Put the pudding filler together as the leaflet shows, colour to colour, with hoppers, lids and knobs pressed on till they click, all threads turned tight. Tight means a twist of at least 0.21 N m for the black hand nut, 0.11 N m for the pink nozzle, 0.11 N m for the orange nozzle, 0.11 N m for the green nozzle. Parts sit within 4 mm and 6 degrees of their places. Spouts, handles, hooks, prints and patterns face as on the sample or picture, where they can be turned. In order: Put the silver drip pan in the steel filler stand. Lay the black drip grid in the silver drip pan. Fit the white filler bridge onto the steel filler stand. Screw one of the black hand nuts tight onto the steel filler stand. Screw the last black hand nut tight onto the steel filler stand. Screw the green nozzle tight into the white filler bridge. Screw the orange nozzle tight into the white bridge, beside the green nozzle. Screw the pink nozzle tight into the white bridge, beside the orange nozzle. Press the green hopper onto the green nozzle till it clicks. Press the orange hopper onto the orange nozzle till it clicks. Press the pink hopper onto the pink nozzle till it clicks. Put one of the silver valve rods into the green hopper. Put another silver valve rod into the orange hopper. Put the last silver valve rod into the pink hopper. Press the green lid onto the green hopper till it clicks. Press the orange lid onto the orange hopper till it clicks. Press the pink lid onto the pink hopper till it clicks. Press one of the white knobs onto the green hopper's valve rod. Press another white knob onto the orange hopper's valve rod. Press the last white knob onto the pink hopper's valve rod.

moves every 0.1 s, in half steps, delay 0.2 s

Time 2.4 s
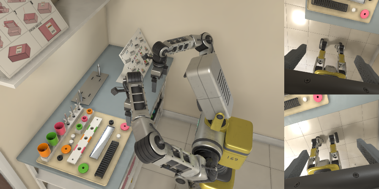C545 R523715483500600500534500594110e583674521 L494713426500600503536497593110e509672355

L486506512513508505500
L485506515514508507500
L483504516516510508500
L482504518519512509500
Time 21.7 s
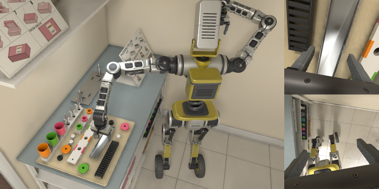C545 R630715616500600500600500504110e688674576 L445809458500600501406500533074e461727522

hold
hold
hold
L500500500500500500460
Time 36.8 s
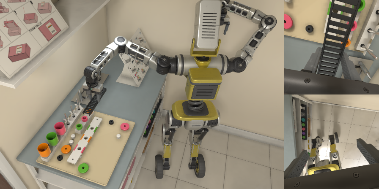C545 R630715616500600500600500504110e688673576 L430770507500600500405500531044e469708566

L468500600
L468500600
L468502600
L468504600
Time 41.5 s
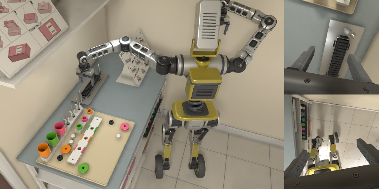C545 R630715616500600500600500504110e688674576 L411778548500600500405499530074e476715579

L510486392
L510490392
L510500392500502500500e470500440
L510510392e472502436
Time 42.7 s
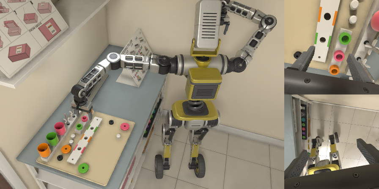C545 R630715616500600500600500504110e688673576 L417784478500600500405500532074e460719538

L506544440
L502540474
L500524494
hold
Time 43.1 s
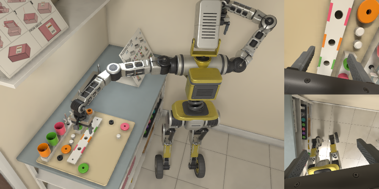C545 R630715616500600500600500504110e688673576 L419794461500600500405500532074e462725519

hold
hold
L498520500
L498540500
L500556500
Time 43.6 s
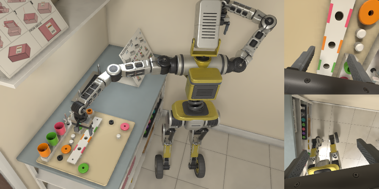C545 R630715616500600500600500504110e688673576 L419796461500600500405500532074e462726517

L500562500
L500550500
L500532500
L500516500
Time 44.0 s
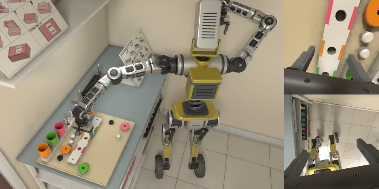C545 R630715616500600500600500504110e688673576 L419809461500600500405500532074e464730512

hold
hold
hold
hold
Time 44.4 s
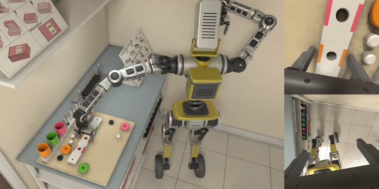C545 R630715616500600500600500504110e688673576 L419812461500600500405500532074e464731511

L500498500500500500460
L500500500500500500460
L500500500500500500460
L500500500500500500490
L500500500500500500490
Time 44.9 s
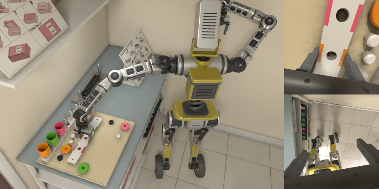C545 R630715616500600500600500504110e688673576 L419811461500600500405500532054e464731512

L500500500500500500490
L500496500
L500476500
L500448500
L500416500
L500396500
L500388500
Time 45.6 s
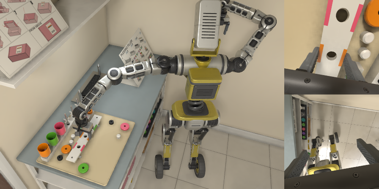C545 R630715616500600500600500504110e688673576 L419801461500600500405500531054e462727516

L500390502
L496396516500494500500
L492412534500484500500
L484450562500474500500
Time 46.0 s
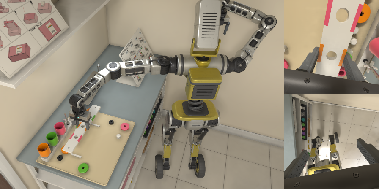C545 R630715616500600500600500504110e688673576 L418777462499600500405500530054e461722521

L480488582500466500500
L478508590500464498500
L478510586500466500500
L482506568500472500500
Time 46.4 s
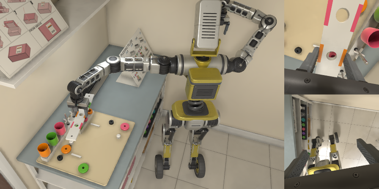C545 R630715616500600500600500504110e688673576 L415771476499600500401500510054e460721531

L488504546502482500500
L496502522502492500500
hold
L500498500500500500500
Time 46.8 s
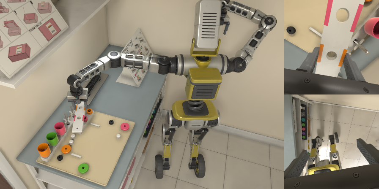C545 R630715616500600500600500504110e688673576 L411773489500600500400500492054e461720542

hold
B500500499
B500500491
B500500476
R502500500 L500498504 B500500460
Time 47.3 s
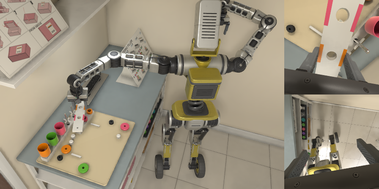C545 R630715616500600500600500504110e688673576 L411773490500600500400500492054e461720543

B500500446
B500500437
R502500500 L502498502 B500500433
B500500434
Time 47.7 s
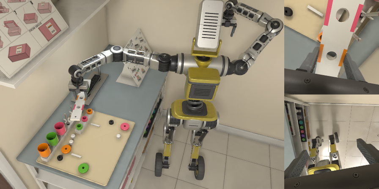C545 R642715610500600500600500490110e693673564 L408773515500600500400500505054e464719557

B500500439
B500500449
L499498498 B500500463
B500500479
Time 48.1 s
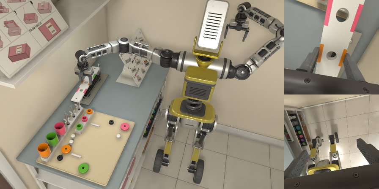C545 R659715597500600500595500470110e700674539 L411773553500600500403500526054e475719586

R498500501 L499498496
L498498496
hold
hold
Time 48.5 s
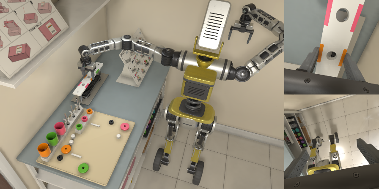C545 R662715594500600500594500466110e701673535 L412773559500600500404500530054e477720590

hold
L500506500
L500512500
L500508500
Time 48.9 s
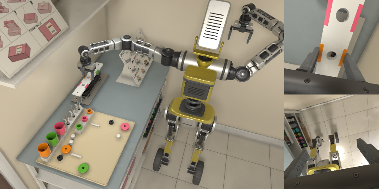C545 R662715594500600500594500466110e701673535 L412773559500600500404500530054e477720590

hold
L502498499
hold
hold
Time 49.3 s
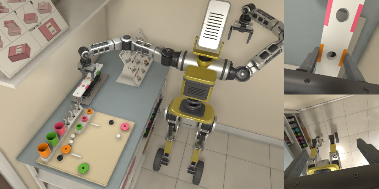C545 R662715594500600500594500466110e701673535 L412775559500600500404500530054e477720590

L495504515
L492510533
L489516552
L488518565
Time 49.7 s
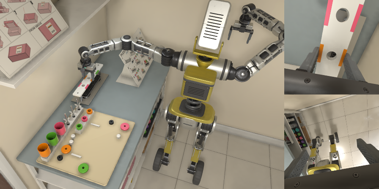C545 R662715594500600500594500466110e701673535 L411776561500600500404500530054e478720590

L486520571
L486520566
L488514550
L491508532
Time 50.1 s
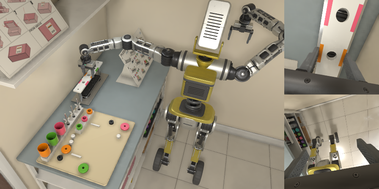C545 R662715594500600500594500466110e701673535 L408781577500600500404500529054e479720592

L497504514
L500500504
hold
hold
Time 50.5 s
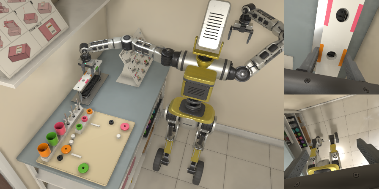C545 R662715594500600500594500466110e701673535 L407782581500600500404500529054e478720591

L500508500
L498520501
L498530501
L500534500
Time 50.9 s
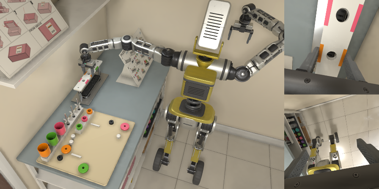C545 R662715594500600500594500466110e701673535 L407785582500600500404500529054e478721591

L500532500
L500520500
L500508500
hold
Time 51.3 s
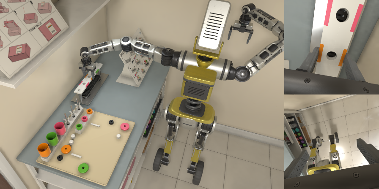C545 R662715594500600500594500466110e701673535 L407791582500600500404500530054e477722590

hold
L498500501500500500513
hold
L500496500
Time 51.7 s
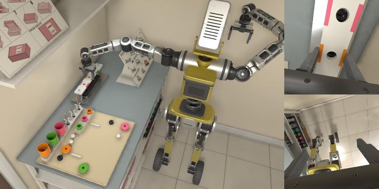C545 R662715594500600500594500466110e701673535 L407792582500600500404500530067e477722589

L501478497
L504458494500500500483
L517450472
L530454447
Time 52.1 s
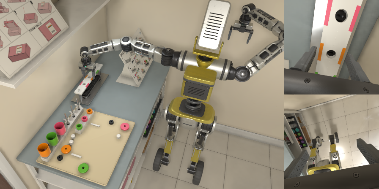C545 R662715594500600500594500466110e701673535 L407787581500600500404500530050e478721591

L541474427
L547498414
L549510409
L549514409
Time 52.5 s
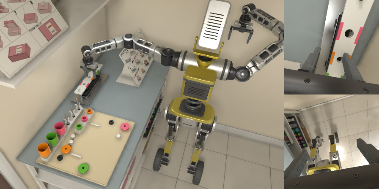C545 R662715594500600500594500466110e701673535 L414781569499600500404499530050e481720595

L550514411
L550516411
L550518411
L549520409
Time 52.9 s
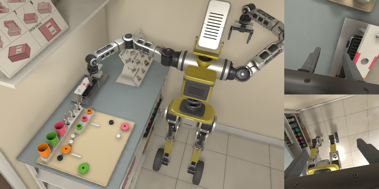C545 R662715594500600500594500466110e701673535 L426784546499600500404499530050e480720594

L550520411
L548520411
L548520411
L550520411
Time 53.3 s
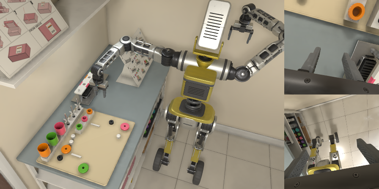C545 R662715594500600500594500466110e701673535 L436788529499600500404499530050e477720589

L550518411
L548520411
L545524415
L542528422
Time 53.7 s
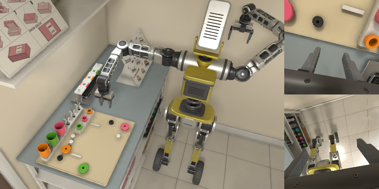C545 R662715594500600500594500466110e701673535 L446792509500600500404500530050e472722577

L527534450
L511534480
L503522497500502500500
hold
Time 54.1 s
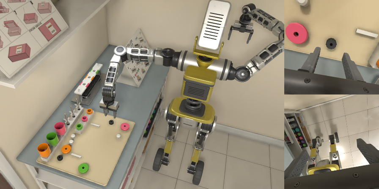C545 R662715594500600500594500466110e701673535 L454799496500600500404500530050e469725564

hold
hold
L497516499
L497534499
L500546500
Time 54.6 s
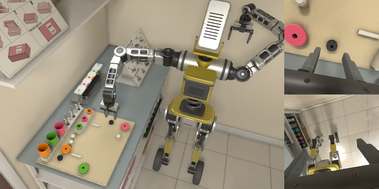C545 R662715594500600500594500466110e701673535 L454801495500600500405500530050e469725563

L500548500
L499538498
L500526500
L502514499
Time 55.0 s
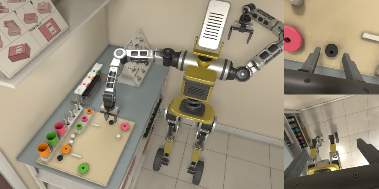C545 R662715594500600500594500466110e701673535 L454810495500600500405500530050e469727560

L500504500
hold
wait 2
L500500500500500500460
L500500500500500500460
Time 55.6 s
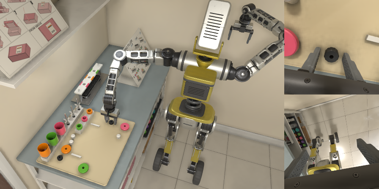C545 R662715594500600500594500466110e701673535 L454813495500600500405500530050e469728559

L500500500500500500464
hold
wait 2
L500496500
L499476503
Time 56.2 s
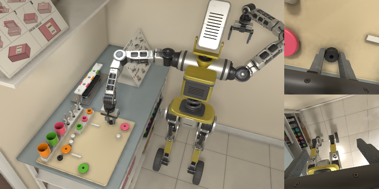C545 R662715594500600500594500466110e701673535 L454813495500600500405500530030e469728559

L497452510
L489440537500498500500
L480440568499494498500
L474452590499492498500
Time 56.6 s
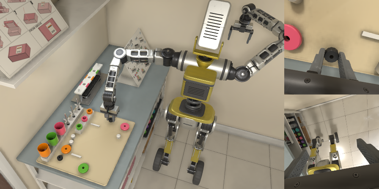C545 R662715594500600500594500466110e701673535 L453806497499600500405499530030e469727562

L471466598500492500500
L472472600502492499500
L472472602502492499500
L471470603500492500500
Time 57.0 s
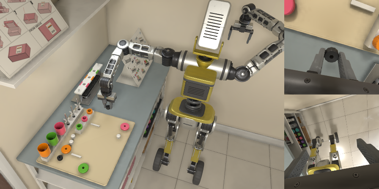C545 R662715594500600500594500466110e701673535 L447796520500600500403500524030e474721583

L471470603500492500500
L470470601500492500500
L470472601500492500500
L471472603500492500500
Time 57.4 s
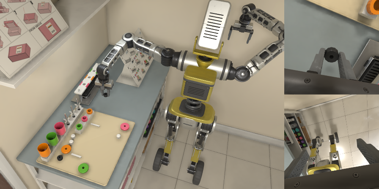C545 R662715594500600500594500466110e701673535 L441790539500600500402500519030e481718595

L471470603501490502500
L470470601501490502500
L470472601502492499500
L471472603502492499500
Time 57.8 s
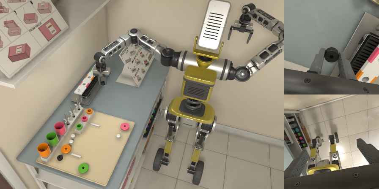C545 R662715594500600500594500466110e701673535 L435784562500600500401500512030e489716606

L471470603500492500500
L470470601500492500500
L470472601501490502500
L470472601501490502500
